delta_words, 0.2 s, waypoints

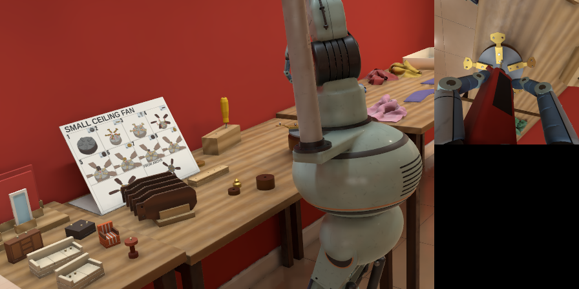R 256 342 1795, 3 100 5, -58 -2 81, 30, tips 0 -40 145, 10 11 144, -9 10 142. Base. Camera 617, -3 29 96, 99 11 0

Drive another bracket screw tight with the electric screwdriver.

R left 18 up 6 away 31 ccw 1 close 15t500544477i479469473m509471486 B500500500
